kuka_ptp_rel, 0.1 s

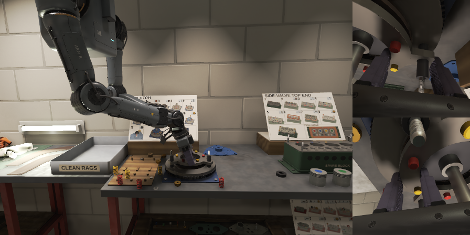R joints 11 6 -51 73 9 -63 41, 441 -15 67, 35 0 -94, -4 100 -2, 32. L joints -9 4 -26 85 20 -46 9, 438 131 70, 52 1 -86, -2 100 0, 66. Torso joints 672. Base. Camera 426 -847 419, -6 98 -18, 100 5 -2

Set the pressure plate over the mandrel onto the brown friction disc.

R: PTP_REL {A1 0.14, A2 -0.21, A3 -0.19, A4 -0.90, A5 0.06, A6 0.71, A7 0.16}
R: GRIP(21.5)
L: PTP_REL {A1 0.08, A2 -0.09, A3 0.05, A4 -0.85, A5 -0.13, A6 1.05, A7 0.32}
L: GRIP(56.0)
